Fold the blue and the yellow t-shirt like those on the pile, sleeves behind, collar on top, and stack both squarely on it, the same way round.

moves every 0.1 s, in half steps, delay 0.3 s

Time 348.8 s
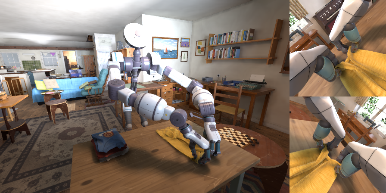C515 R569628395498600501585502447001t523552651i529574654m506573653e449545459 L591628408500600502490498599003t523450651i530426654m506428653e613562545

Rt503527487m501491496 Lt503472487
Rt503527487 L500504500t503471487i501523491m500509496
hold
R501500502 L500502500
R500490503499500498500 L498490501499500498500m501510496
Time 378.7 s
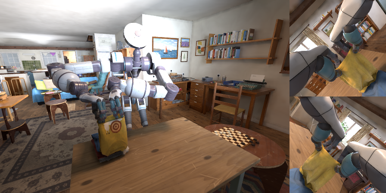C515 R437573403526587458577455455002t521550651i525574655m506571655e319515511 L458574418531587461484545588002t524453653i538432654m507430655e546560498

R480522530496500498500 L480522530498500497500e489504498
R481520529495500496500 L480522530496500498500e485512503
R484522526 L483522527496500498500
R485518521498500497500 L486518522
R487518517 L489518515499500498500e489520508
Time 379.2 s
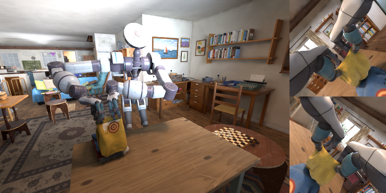C515 R432579411528585455576452457002t521550651i525574655m506571655e315513518 L453579426533585458485549586002t524453653i538432654m507430655e544559497

R491514514497500500500 L489514513e487524509
R492514513497500500500 L491512514499500498500
R493512510 L494510512
R494506509 L494508509499500498500
R494508509499500498500 L496508508499500498500
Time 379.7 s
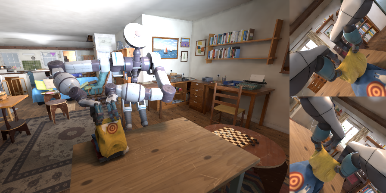C515 R429583415529583453576450458002t521550651i525574655m506571655e313512522 L450583430533584457486550585002t524453652i538432654m507430655e541563499

R495506506 L495506506
R495508506 L495506506499500498500t502466485
R496508508 L496508508
R494508509496502498500 L496510508
R493510510e497492507 L494510509497500500500e497504502
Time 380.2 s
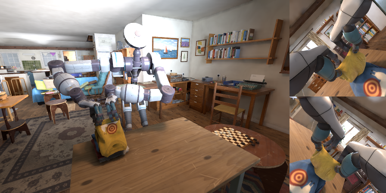C515 R427585417530584454576450458002t522550651i525574655m506571655e312511524 L448585432535583456486551585002t524453652i538432654m507430655e539565499

R493512510496500495500e499490506 L494510512
R492498506494500495500e497484507 L491496509
R495526516e498500504 L495522514502500499500
Re497498507
hold
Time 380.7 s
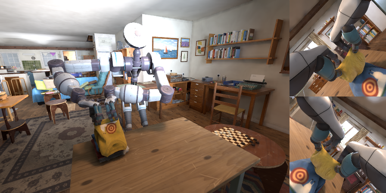C515 R426585418529583452575449458002t521550651i525574655m506571655e312510525 L447586434535582454486553584002t524453653i538431654m507430655e538565499

hold
R500500500
hold
hold
hold
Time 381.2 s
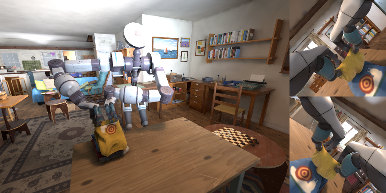C515 R425588420531582451575447459002t521550651i525574655m506571655e312510525 L446588435535582454487553584002t524453653i538432654m506430655e538566500

hold
L503500500
hold
hold
hold
hold
Lm500513494
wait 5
Lt503465484
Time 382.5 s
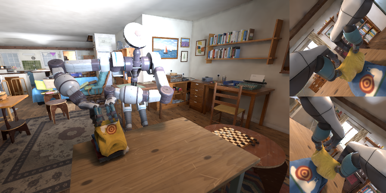C515 R425588420531582451575448459002t522550651i525574655m506571655e312510525 L447588435535582454487553584001t523453653i537433654m506430655e538566500

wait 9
R495508506499500498500 L496508508e496514508
R488516514 L492516516499500498500e491526514
R486520518497500500500 L487520519e486532518
R489518518 L487520519496500498500m501514494e487532519
R489520518499500498500 L487520519e487532519
R487520517498500497500 L489522518e487532519
R487520517 L489520518499500498500e488532521
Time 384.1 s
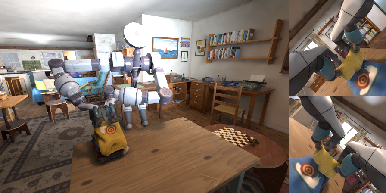C515 R423592424531581450574447460002t522550651i525574655m506571655e311509527 L444592439536581453487554583001t522453653i537433654m505430655e535572504

R489520518 L489520518e488530521
R489518515497500500500 L489520515498502497500e488528521
R491516514496500498500 L491518514e488528521
R491518511 L491518514496500498500e489528523
R489518513498500497500 L491516514e488526521
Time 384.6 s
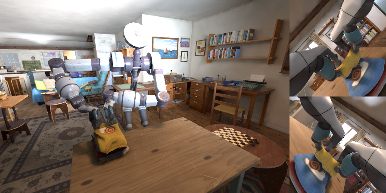C515 R420597428532580449574445460002t522551651i525574655m506571655e310508529 L442597443537580452488555582001t522453653i537433654m505430655e532579508

R489518513 L491518514e489526523
R489518513497500500500 L492518513498500497500e489526523
R493516510497500500500 L494516512i491521491e491524521
R496514508 L494514509497500500500e492524520
R495514506499500498500 L495512506497500500500e494524522
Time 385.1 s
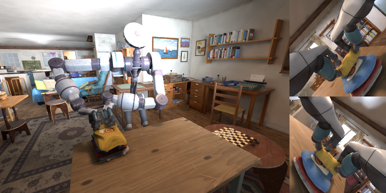C515 R417601431534578447573442462002t522551651i525574655m506571655e310508530 L439602447539578450489558581001t522453653i538433654m505430655e528588515

R495512506498500497500 L495514506i503525489e494522522
L498508504499500498500e498512514
hold
R499500498 L501500502
hold
